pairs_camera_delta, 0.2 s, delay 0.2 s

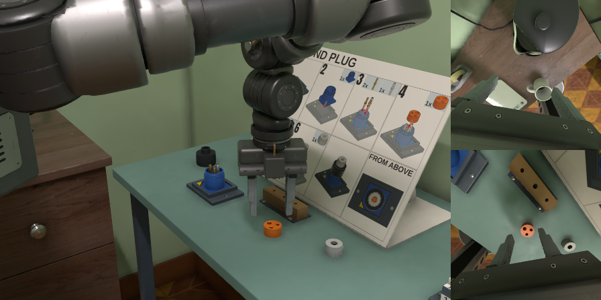R 79 100 921, 2 92 39, 100 -3 3, 50. L -644 -222 1142, 2 92 39, 91 15 -39, 110. Base. Camera 502, -2 -92 -39

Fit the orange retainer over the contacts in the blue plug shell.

R: position x=+2 y=+8 z=+0 rotation rx=-0.2 ry=-1.1 rz=-0.7 | L: position x=+0 y=+0 z=+0 | base forward=+0 left=+0 turn_left=+0.0
